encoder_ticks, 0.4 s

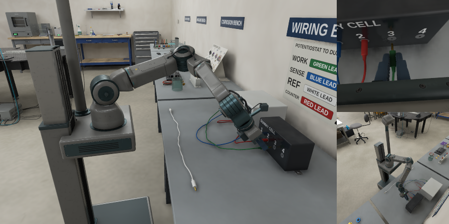R joints -9 71 -71 98 -64 -65 -94, 647 -318 910, 64 -7 -76, -11 -99 0, 11. Torso joints 530. Base. Camera 140 -969 1375, 19 90 -40, 98 -21 -1
1945,2851,1245,3163,1318,1306,982,11,530,0,0,2048

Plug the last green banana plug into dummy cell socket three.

1951,2856,1249,3139,1314,1316,998,0,530,0,0,2048
